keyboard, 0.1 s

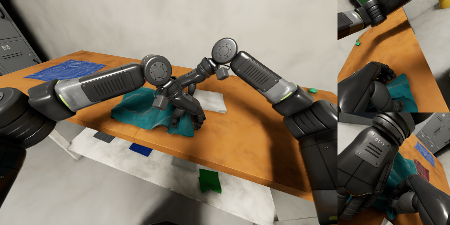R 71 297 383, 0 100 0, -99 0 13, 0, tips 16 41 125, 19 55 126, 4 50 126, -13 47 122, -27 49 110. L 75 318 270, 0 100 0, -100 0 0, 60, tips 14 -9 125, 21 -84 126, 4 -85 126, -13 -85 121, -27 -87 109. Head -10 30. Camera 1213, 3 69 73, 100 -4 0

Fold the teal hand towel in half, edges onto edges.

R> r8 s2 e1 L> x1 thumb 1 -1 0
